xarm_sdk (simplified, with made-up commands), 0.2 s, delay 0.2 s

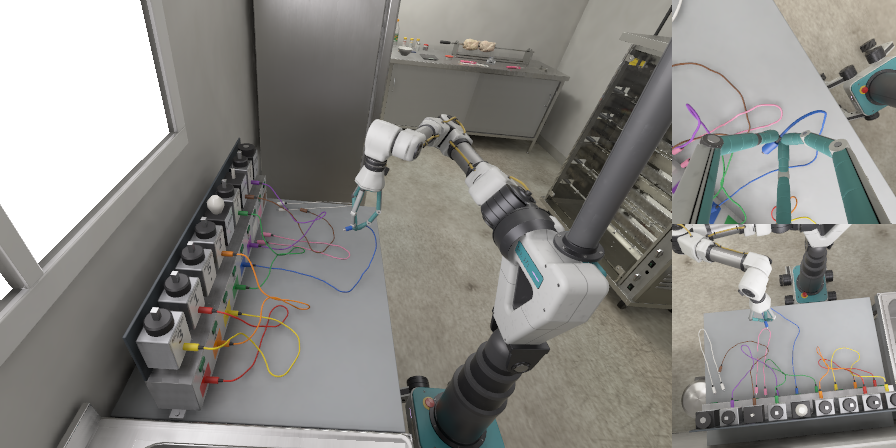R 424 -302 139, 10 6 -99, -42 91 1, 3, tips 0 -15 199, 3 1 200, -5 2 201. Base. Camera 533 520 781, -4 -79 -61, -100 -2 9
arm.set_servo_cartesian([423.9, -301.8, 139.3, 179.4, 6.6, -155.4])
arm.set_gripper_position(13)
arm.move_thumb(0.0, -14.6, 198.9)
arm.move_index(2.6, 1.1, 199.5)
arm.move_middle(-5.3, 2.5, 200.5)
base.move(0.0, 0.0, 0.0)

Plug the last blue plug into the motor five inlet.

arm.set_servo_cartesian([472.8, -198.9, 147.2, 179.2, 10.2, -159.7])
arm.set_gripper_position(23)
arm.move_thumb(0.0, -7.6, 196.9)
arm.move_index(-7.8, -4.3, 195.2)
arm.move_middle(7.7, -4.5, 194.5)
base.move(0.1, 0.0, 0.0)
